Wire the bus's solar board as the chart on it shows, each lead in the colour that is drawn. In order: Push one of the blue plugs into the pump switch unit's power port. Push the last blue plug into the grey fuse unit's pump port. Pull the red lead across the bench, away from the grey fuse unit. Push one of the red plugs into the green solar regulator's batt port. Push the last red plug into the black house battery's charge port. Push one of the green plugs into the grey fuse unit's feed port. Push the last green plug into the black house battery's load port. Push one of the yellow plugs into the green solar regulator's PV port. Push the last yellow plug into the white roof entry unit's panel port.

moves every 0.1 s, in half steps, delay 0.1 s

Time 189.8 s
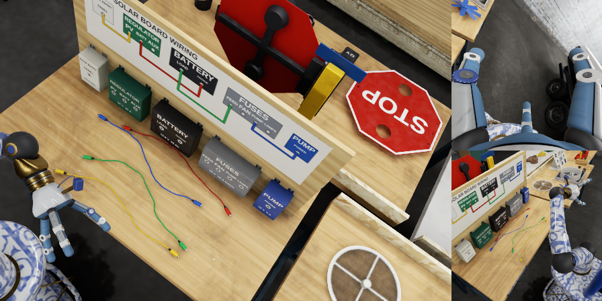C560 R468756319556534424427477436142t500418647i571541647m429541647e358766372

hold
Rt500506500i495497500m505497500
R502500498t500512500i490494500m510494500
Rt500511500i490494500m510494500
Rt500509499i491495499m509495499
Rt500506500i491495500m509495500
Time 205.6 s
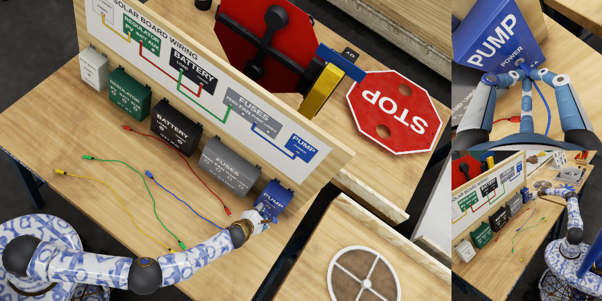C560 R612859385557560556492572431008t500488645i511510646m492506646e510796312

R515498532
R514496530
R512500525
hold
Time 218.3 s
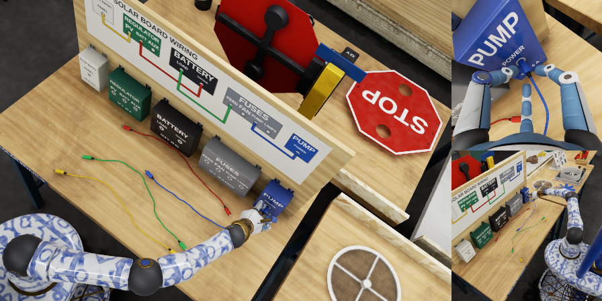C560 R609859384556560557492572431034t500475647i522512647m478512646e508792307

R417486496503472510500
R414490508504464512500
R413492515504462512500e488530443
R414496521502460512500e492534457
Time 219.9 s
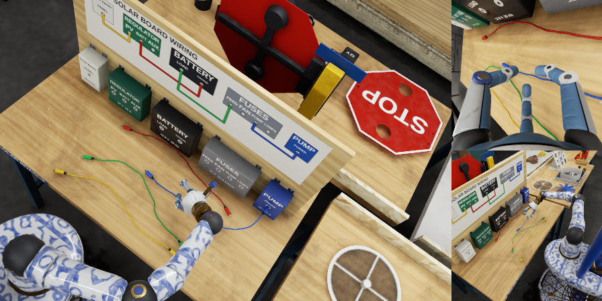C560 R535861403466567566539574445034t500475647i522512647m478512646e508801301

R429526539493464507500
R442532531495472505500
R457534524494480503500
R476522514
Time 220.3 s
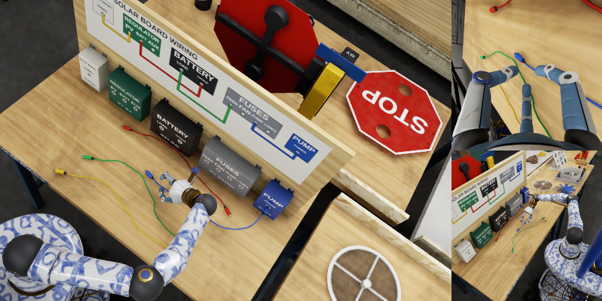C560 R521867410449568553548573452034t500475647i522512647m478512646e511805311

hold
R500500500
hold
R498500502t500502500i498499500m501500500
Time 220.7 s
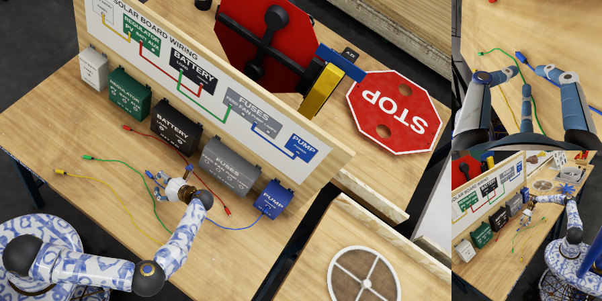C560 R519869411448568551549573452034t500475647i522512647m478512646e511806311

R488504512t500504500i496498500m504498500
R473508526t500504500
R467516535t500502499i497498498m502499499
R468522533t500505498i493496497m506496497e505516518
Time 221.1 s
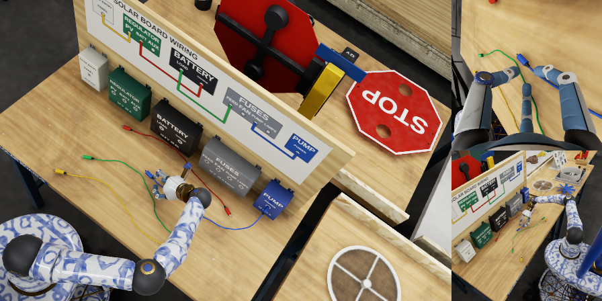C560 R515870415448568551549573452027t500479646i518511647m481511646e512806314

R477526524t500501500i499500500m500499500e504522512
R490526512502500500500t500503499i497498499m503498499e503520508
R496522503t500500502i500500502m500501502e503512506
R500518500t500503501i498499501m502499501
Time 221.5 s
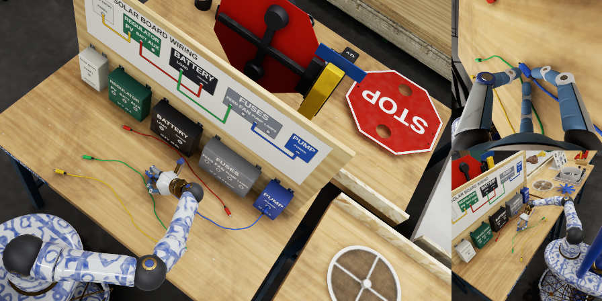C560 R511876419448568551549573453020t500482645i515508645m484508645e512809316

R500516500500500500500
R498518502t500505500i497501501m503502502
R496516503t500501500i497503502m503504502
Ri501506502m503505502
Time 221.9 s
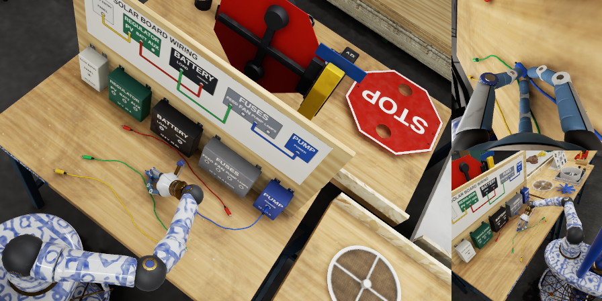C560 R512877419448568552549574453013t500483647i513502645m486502644e513810316

R496516503m504504502
R496514503t500501499m504504502
R496506503m504504502
R498494502t500504498i498505501m502505500
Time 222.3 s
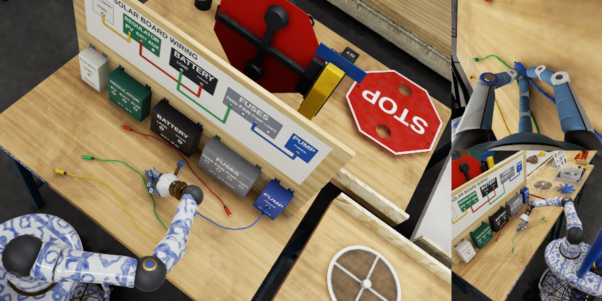C560 R512877419448568552549574453012t500482647i513501644m489500645e513810316

R507472495t500507497i494502498m505502497
R518450483t500507498i493501498m505501497
R516456484e496482486
R507480493t500501500i496499499
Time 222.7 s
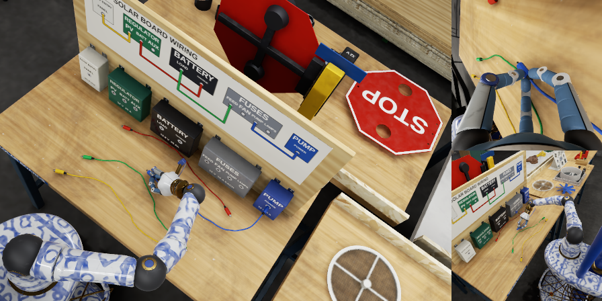C560 R514870417448568551549573453007t500488645i512505645m491504645e512806314

hold
Ri496498498
hold
hold
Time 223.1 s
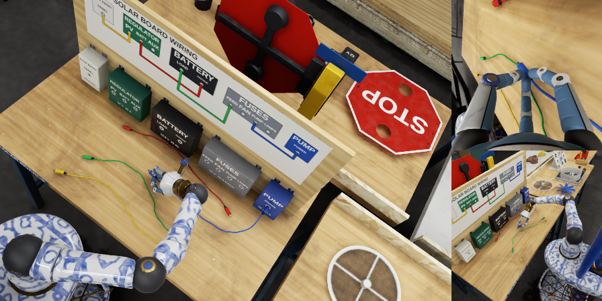C560 R514869416448568551549573453007t500488645i512505646m491504645e512806314

hold
R500502498
hold
hold
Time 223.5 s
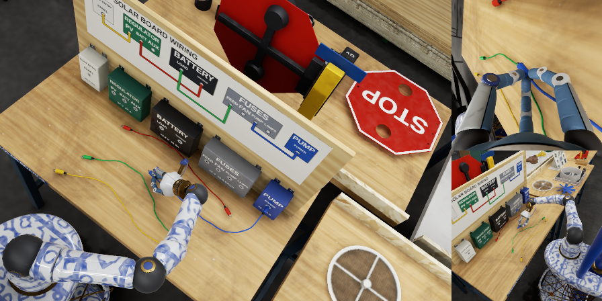C560 R514869416448568551549573453007t500488645i512505645m491504645e512806314

hold
R510488497500510500500
R521476491500522502500
R534472481502532502500
R541476478502536500500
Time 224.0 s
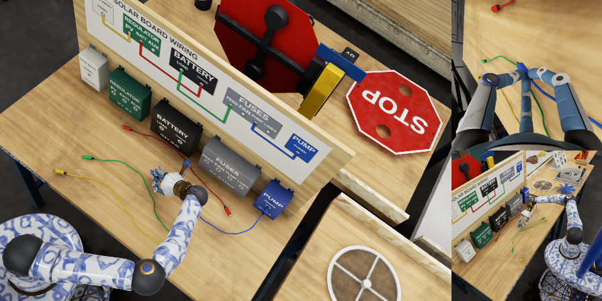C560 R517866415453568557543574448007t500488645i512505645m491504645e510802308

R547478475502538500500i495499498
R549482475502538502500e483482456
R551486474502538502500e484484460
R551488474502538500500e483480464
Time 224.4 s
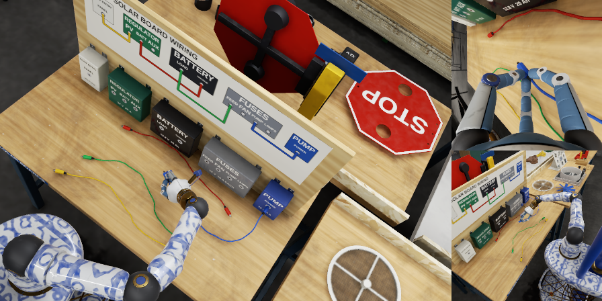C560 R528862410470567568526575439007t500488645i511505645m491504645e507797299

R551488474502538500500e484476472
R549490477502538500500e485476478
R551494478502538500500m504500499
R551494478502538500500
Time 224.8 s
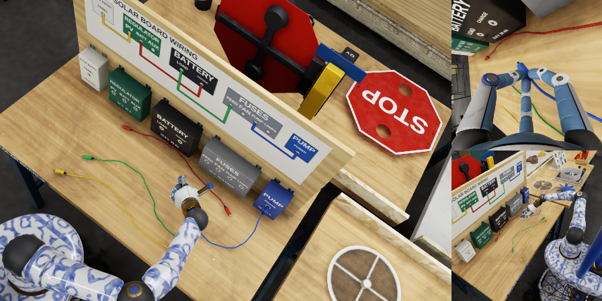C560 R540860405490566575508575435007t500488645i511505645m491504645e503792293

R554494480502538500500
R552496484502538500500t500501499m504499498
R553498486500538498500t500502499m505499497
R555496488500538498500
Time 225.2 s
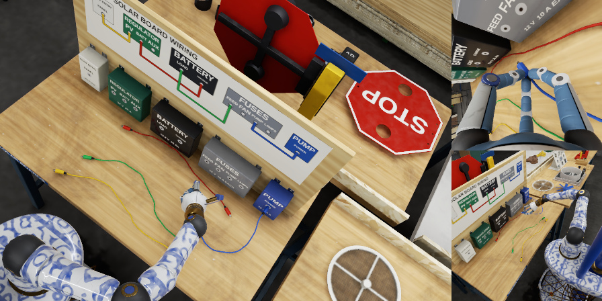C560 R552859402511565575490576436007t500488645i511505645m491504645e501785294

R556498494502538498500
R555500500502538498500
R551502507502536498500
R546500513500532498500m504499498
